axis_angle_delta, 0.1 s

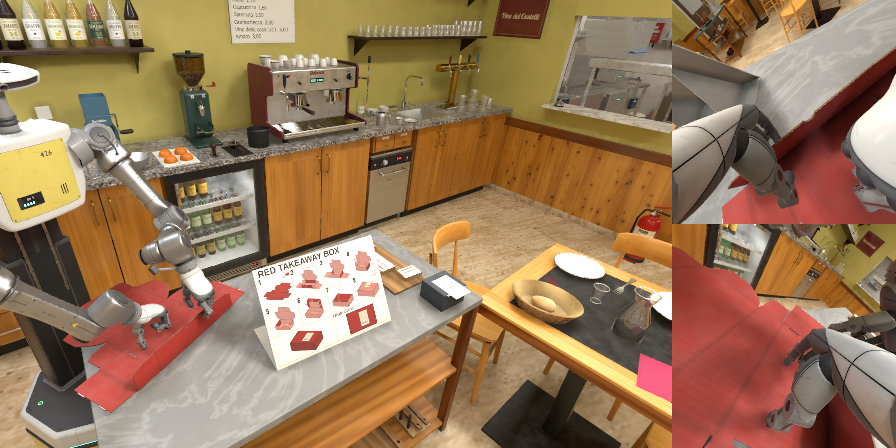R 565 -50 818, 0 1 -100, 0 100 1, 51, tips 11 4 134, 17 96 136, 6 47 80, -11 43 71. L 647 55 862, -20 2 -98, -97 9 21, 28, tips 15 -21 122, 16 -83 124, 7 -47 80, -11 -44 71. Base. Camera 1434 -615 1723, -36 79 -49, 90 43 3

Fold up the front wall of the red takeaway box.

right position: 0.0 -0.1 -1.0; rotation: -0.60 -0.05 -0.80 0.1; gripper: 3.7; thumb: 0.1 0.4 0.0; index: -0.2 0.1 0.0; middle: 0.0 0.0 0.0; ring: 0.0 0.0 0.0
left position: -3.0 0.0 -1.2; rotation: -0.16 -0.98 -0.08 4.2; gripper: 2.3; thumb: 0.0 0.1 0.0; index: 0.1 0.9 -0.3; middle: 0.0 0.0 0.0; ring: 0.0 0.0 0.0
base: 0.0 0.0 0.0
